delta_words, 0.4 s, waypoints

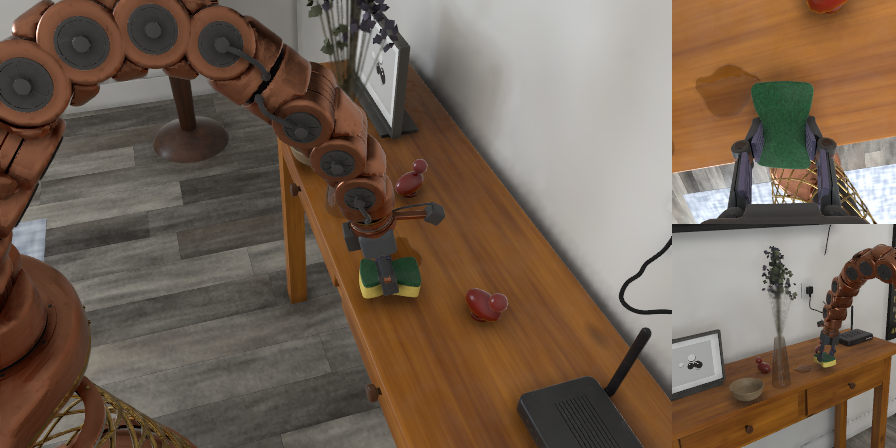R 92 740 661, 23 97 7, 11 5 -99, 44. Camera 793, 1 69 72, 100 -1 0

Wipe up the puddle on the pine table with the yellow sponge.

R left 3 down 3 away 40 tipaway 1 ccw 15 tipright 2 close 2
